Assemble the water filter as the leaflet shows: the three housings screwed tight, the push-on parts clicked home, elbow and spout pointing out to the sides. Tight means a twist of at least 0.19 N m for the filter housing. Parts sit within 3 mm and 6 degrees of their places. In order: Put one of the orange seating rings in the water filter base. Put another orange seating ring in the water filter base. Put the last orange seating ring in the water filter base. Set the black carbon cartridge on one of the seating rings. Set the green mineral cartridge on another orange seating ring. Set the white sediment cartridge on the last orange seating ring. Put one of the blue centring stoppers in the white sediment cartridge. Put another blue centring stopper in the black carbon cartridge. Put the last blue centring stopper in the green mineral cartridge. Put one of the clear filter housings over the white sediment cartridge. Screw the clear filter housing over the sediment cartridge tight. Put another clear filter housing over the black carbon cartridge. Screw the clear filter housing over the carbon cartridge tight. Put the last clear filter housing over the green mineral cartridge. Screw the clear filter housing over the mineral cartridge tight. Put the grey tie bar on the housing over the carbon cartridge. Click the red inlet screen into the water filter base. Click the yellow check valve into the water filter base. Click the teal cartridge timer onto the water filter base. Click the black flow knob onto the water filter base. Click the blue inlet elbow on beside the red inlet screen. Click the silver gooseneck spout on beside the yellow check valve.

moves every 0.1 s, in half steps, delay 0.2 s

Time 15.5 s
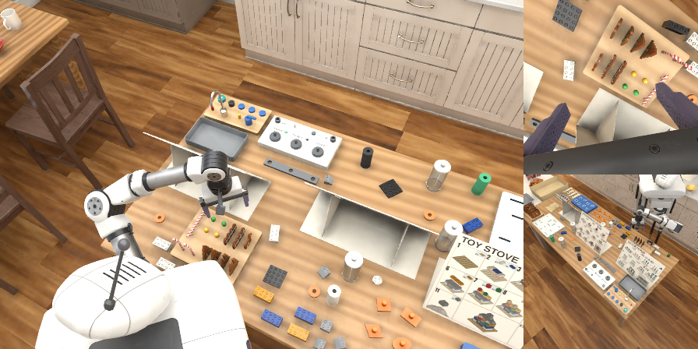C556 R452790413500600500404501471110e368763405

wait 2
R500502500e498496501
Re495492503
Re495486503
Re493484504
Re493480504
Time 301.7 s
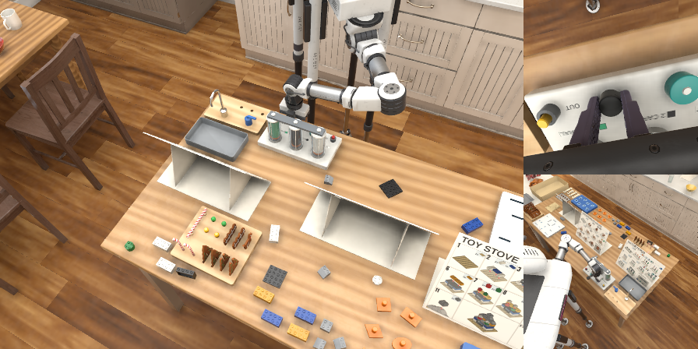C556 R509848542500600500589500454027e590774504

hold
hold
R501500498500500500516
hold
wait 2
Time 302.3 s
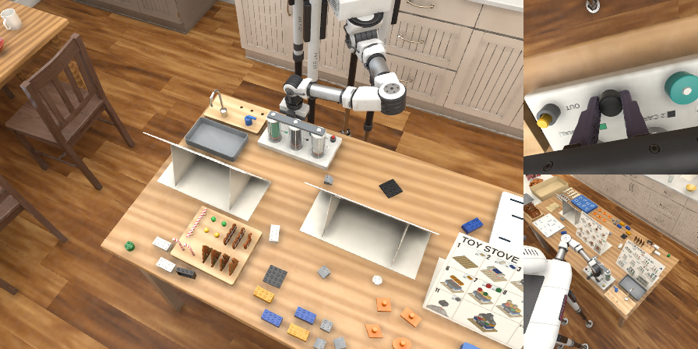C556 R509848542500600500589500454027e590774504

hold
hold
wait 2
R499480502500498500507
R499460504500490500500
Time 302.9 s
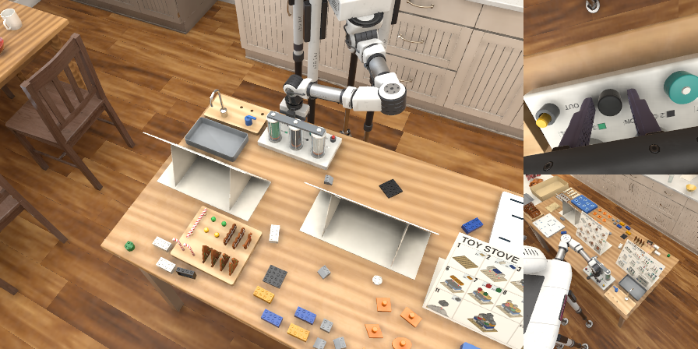C556 R509848542500600500589500454043e590774504

R491446510500468500500
R480442517500444500500
R467444519500432500500e463474499
R455450518500428500500
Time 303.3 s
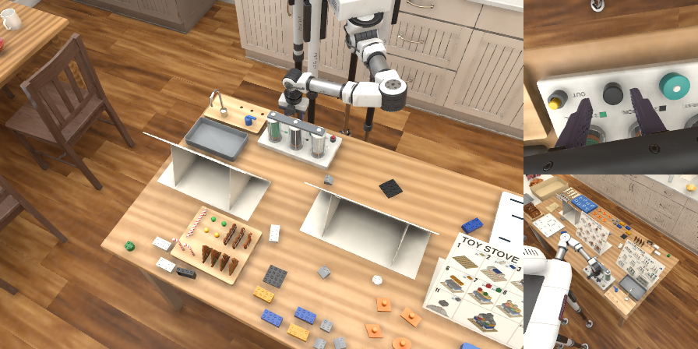C556 R508840543500600500595500468050e589770504

R445458515500426500500
R440462513500426500500
R436468512500426500500
R434472509500426500500
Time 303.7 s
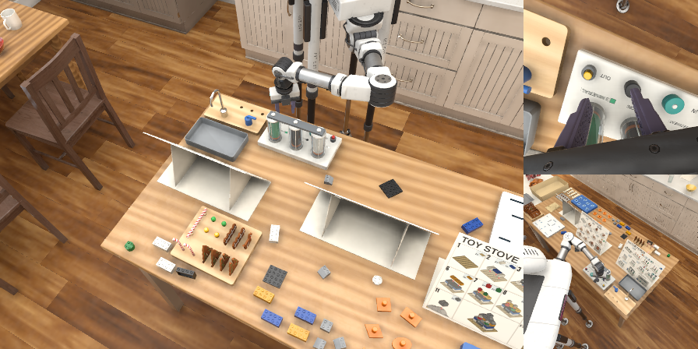C556 R497829547500600500597500526050e576763505

R433476509500426500500
R433480509500426500500
R430486510499428502500
R428490509499428502500
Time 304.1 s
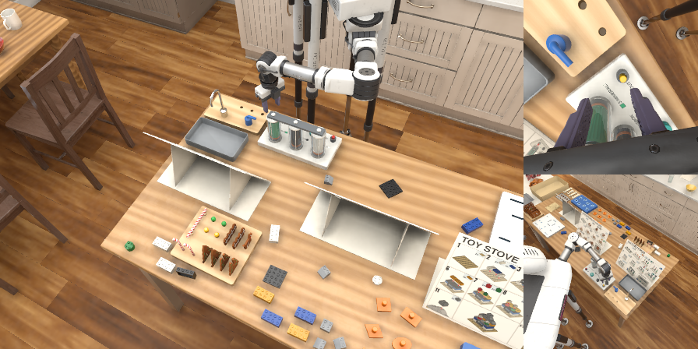C556 R483824549501600501570499571050e563757507

R428498509499426502500
R430504510500426500500
R438520510500426500500
R447534511499432502500
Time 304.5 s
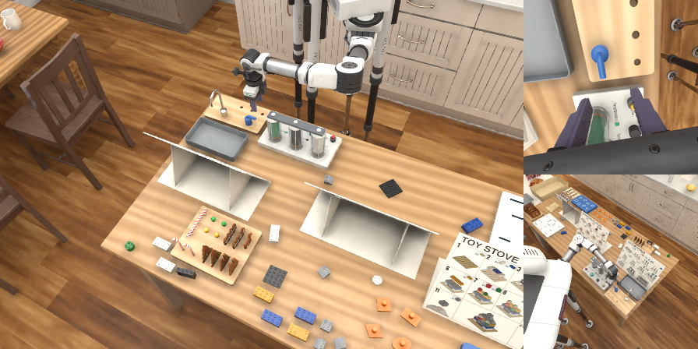C556 R468823551500600501525499597050e549754512

R466544508499450502500
R486542506499470502500
R498528501
R500510500499496502500
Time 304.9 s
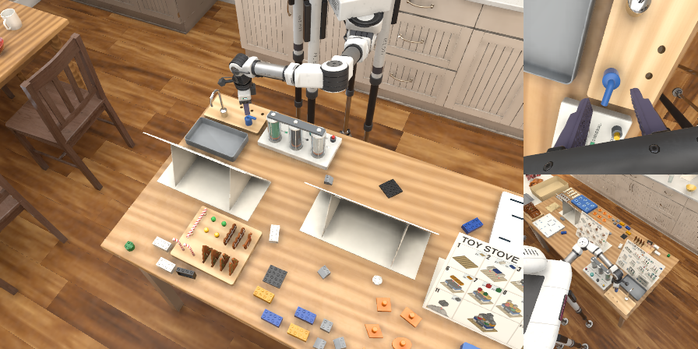C556 R461830552500600501489499599050e542755514

hold
R500498500500500500500
R500502500
R498516499500502500500
R498530501
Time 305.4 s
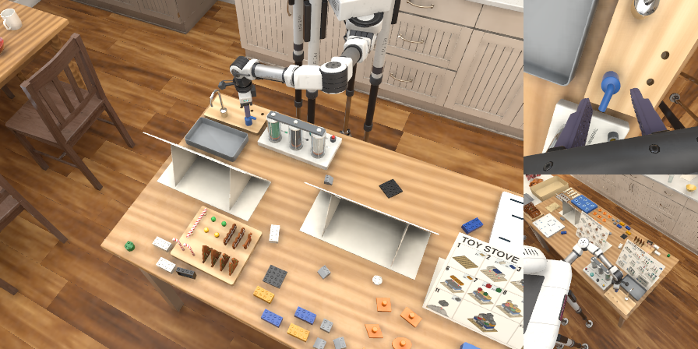C556 R461832553499600500486500599050e541756514

R498542499501502498500
R500548500
R500548500
R500544500
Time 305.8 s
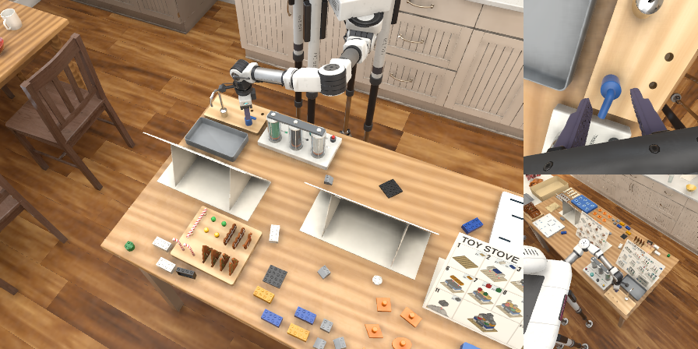C556 R460839553500600501487499599050e539761514

R500536500
R500526500
R500514500
hold
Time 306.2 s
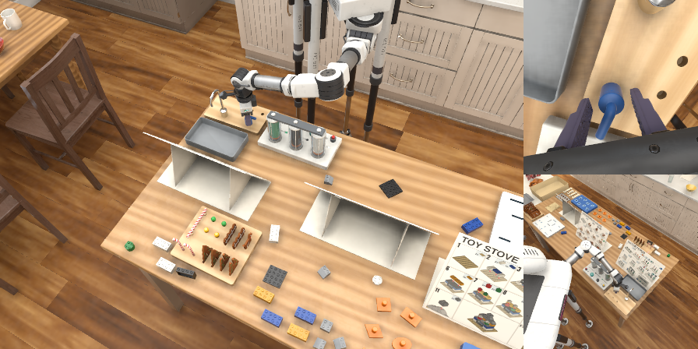C556 R460847553500600501487499599050e538764514

hold
R500498500499500502460
R500498500499500502460
R500500500500500500460
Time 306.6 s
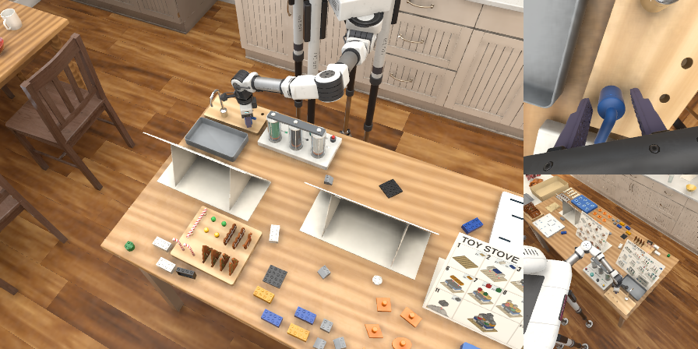C556 R460848553500600501487499599050e538765514

R500500500500500500460
R500500500500500500470
hold
hold
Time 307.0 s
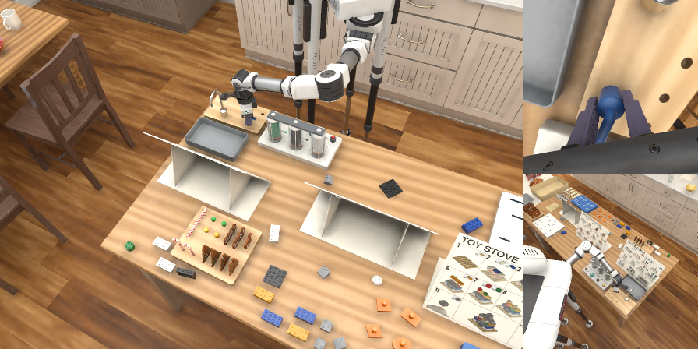C556 R460848553499600500487499599030e538764514

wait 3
R500480500
R504460501
R518446510
R539444516
R564442515
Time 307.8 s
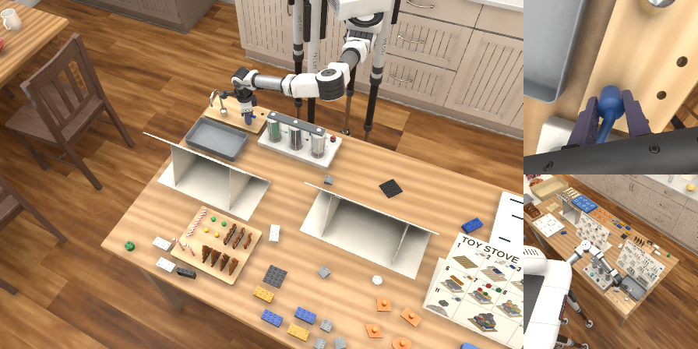C556 R460844553499600500487499599030e539762514

R586444507501500498500
R598452494e590474479
R602462481e603508471
R604472469e613516474
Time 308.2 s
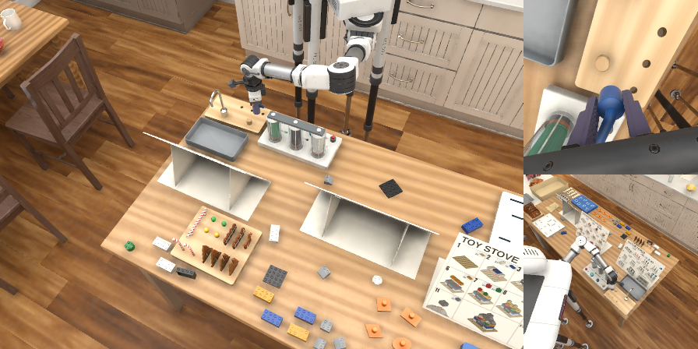C556 R475831555499600500487500599030e554753511

R601478462e615506485
R601484458
R600488453501502498500
R599494449
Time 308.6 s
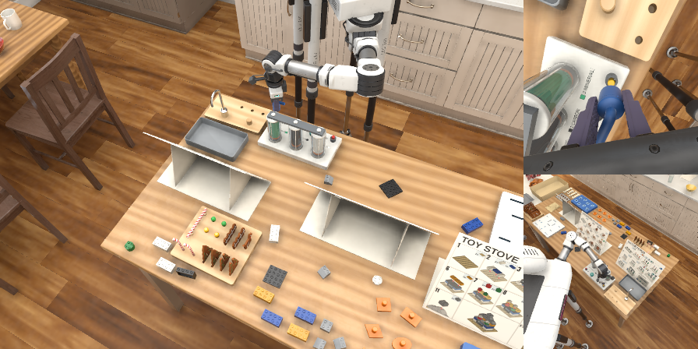C556 R493826550499600500487499599030e572754507

R600500447
R598504446
R596508446
R594514445
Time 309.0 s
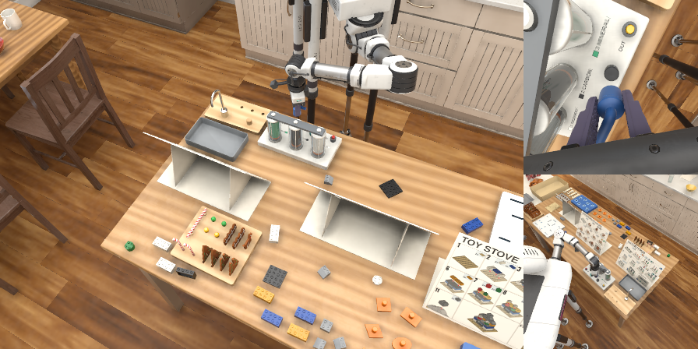C556 R514824540499600500488499599030e599755509

R594522447
R590532452
R583540460
R561542472
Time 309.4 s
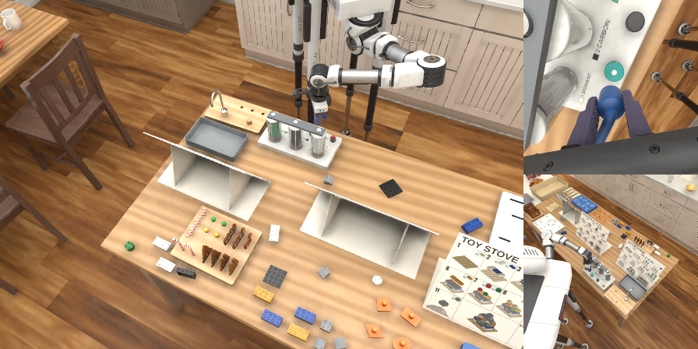C556 R534827528499600500488499599030e623759518

R536540486
R514526494
hold
hold
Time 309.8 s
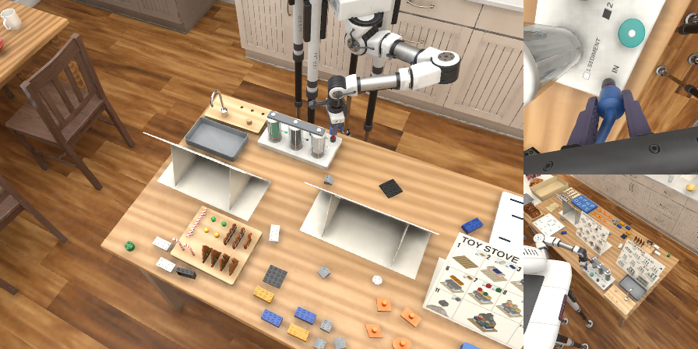C556 R547836522500600500488500599030e636765527

hold
R496508499
R494516498
R496522499
R501522498
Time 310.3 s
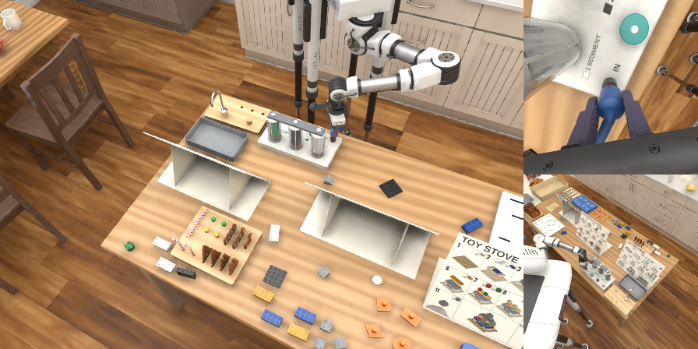C556 R547838522500600500488500599030e636766526

R500522500
R500518500
R500510500
hold
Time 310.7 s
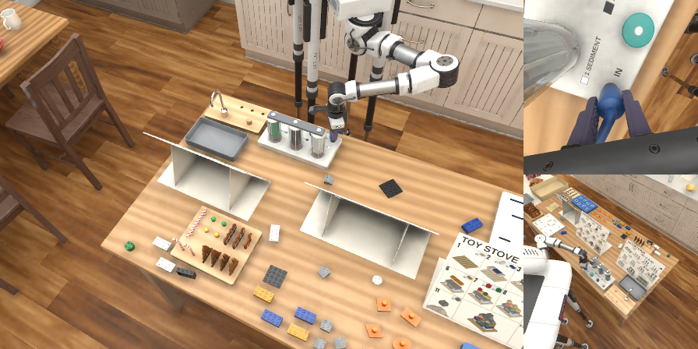C556 R546842522500600500488500599030e635767525

hold
R500508500
R500516500
R500518500
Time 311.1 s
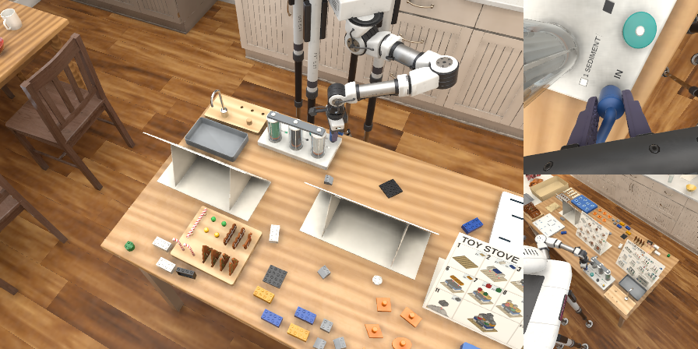C556 R546843522500600500488500599030e635768525

R500518500
R500520500
R500524500e501520496
R500524500
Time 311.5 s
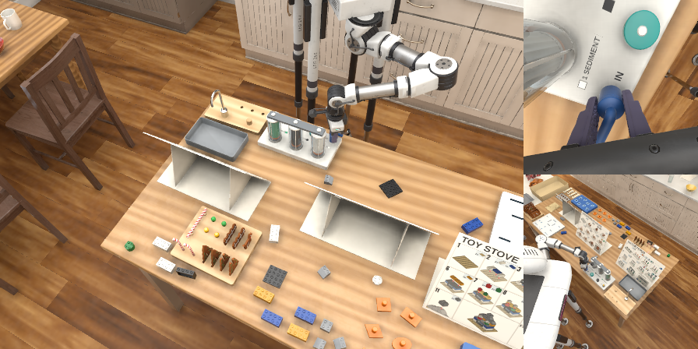C556 R546845522500600500488500599030e635769525

hold
hold
hold
R502522501
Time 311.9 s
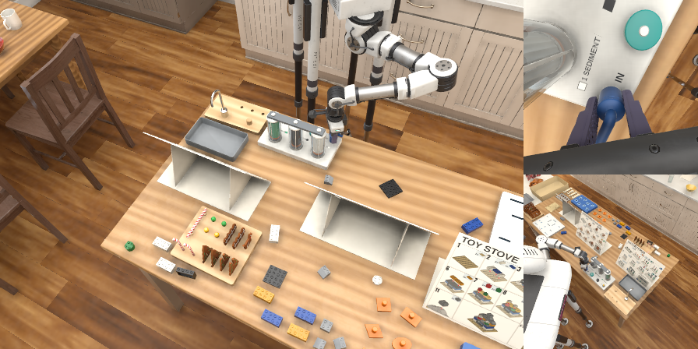C556 R546846522500600500488500599030e635771524

R502526501
hold
hold
hold
R500508500
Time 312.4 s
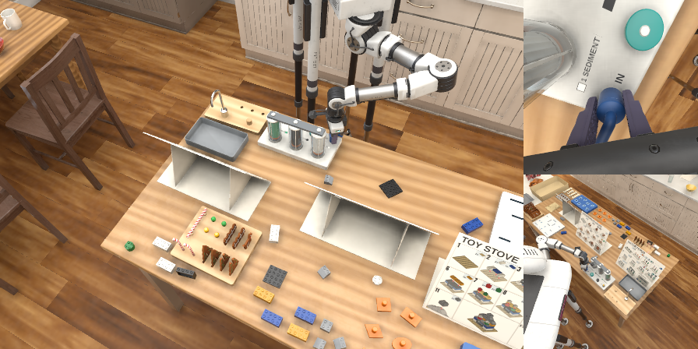C556 R546847522499600500488500599030e635771524

R500500500
R500496500
R500494500
hold
hold
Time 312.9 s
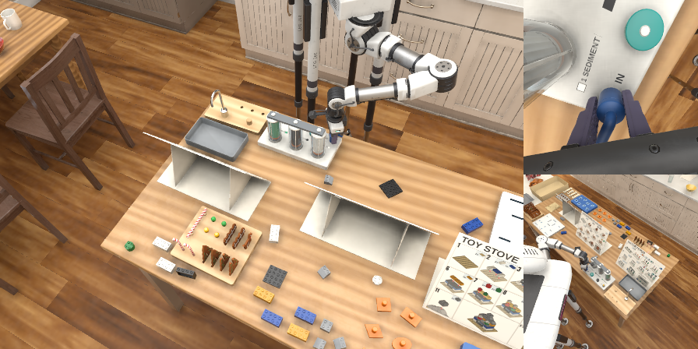C556 R546847522500600500488500599030e635771524

R500498500
R500504500
R500502500
R500500500
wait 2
R500500500502502501516
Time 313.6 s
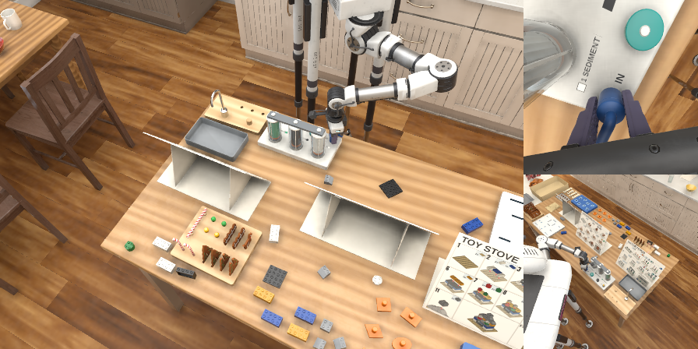C556 R546847522500600500488500599030e635771524

hold
hold
hold
hold
hold
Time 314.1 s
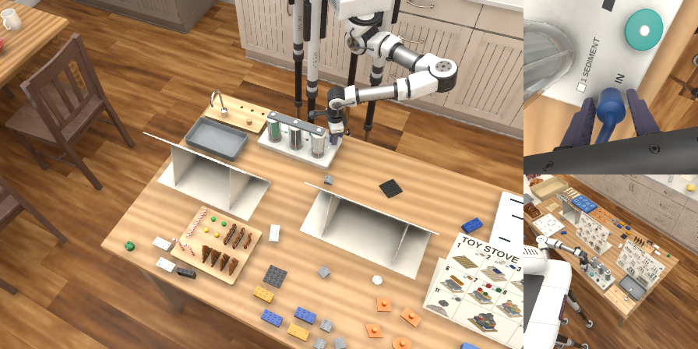C556 R546847522499600500488500599046e635771524

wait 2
R500480500
R500456500500500500483
R499438502500498500500
R495432503501496498500
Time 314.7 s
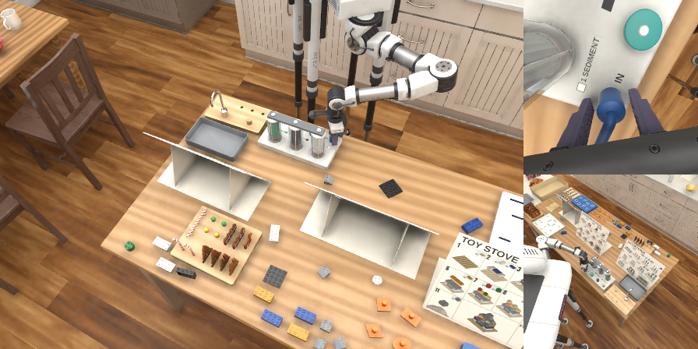C556 R546846522499600501489499599046e635771525

R476426509501490498500
R450422518500482500500
R429426527500478500500
R415434533500476500500
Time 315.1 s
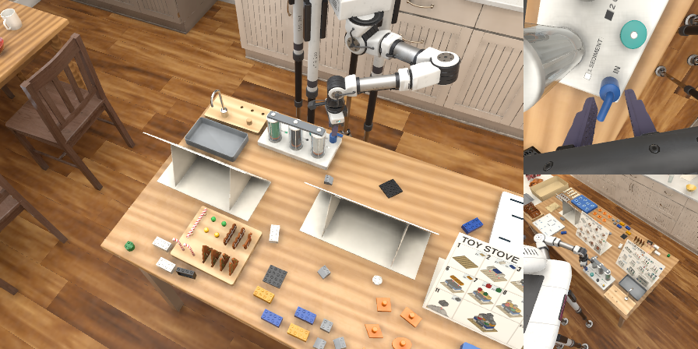C556 R545832523500600501485499599029e634763525

R405444536500476500500
R403450537500476500500e394476457
R401454537500476500500e392496457
R401458537500476500500e385494465
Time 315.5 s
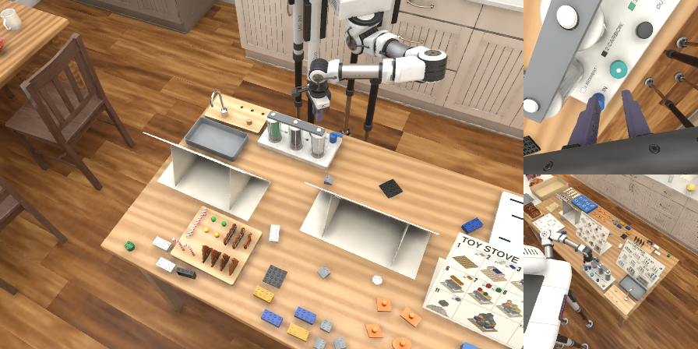C556 R528818529500600500469500595029e617752517

R399460538500476500500e382500468
R398464540499476502500e380494482
R396466539499478502500e383486494
R397468538499478502500e382498497
